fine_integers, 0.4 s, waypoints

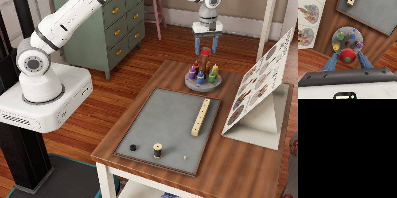R 602 395 936, 0 0 -100, -88 -48 0, 59. Base. Camera 842 -811 1595, -31 74 -60, 93 36 -3
60172,39512,93635,26995,-16037,24,5948,0,0,0

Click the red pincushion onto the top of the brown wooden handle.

59942,39348,97451,26992,-16035,20,5948,-3,-1,1
